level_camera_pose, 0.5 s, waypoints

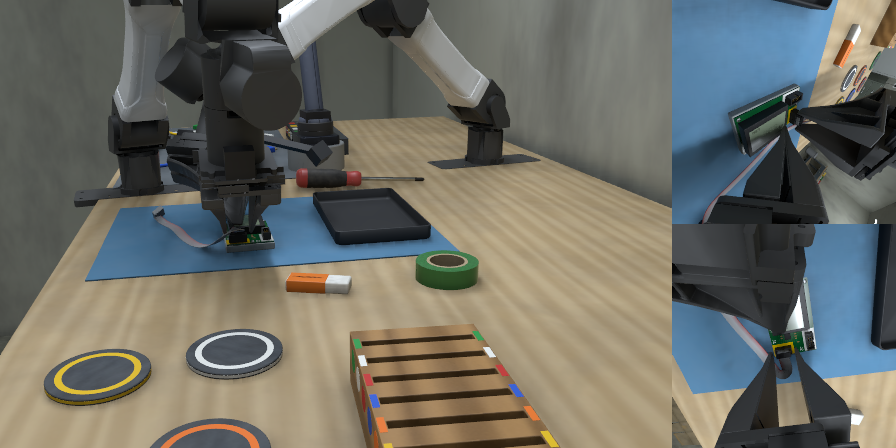R -115 216 720, -3 99 12, 98 0 21, 26. L -119 219 757, -9 66 -74, 2 -74 -67, 0. Camera 248, 0 29 96, 100 2 0
R471554430497599512598500521026 L470555439491566426502426433000

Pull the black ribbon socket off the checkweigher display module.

R471554430497599512598500521011 L470555439490566426502426433000
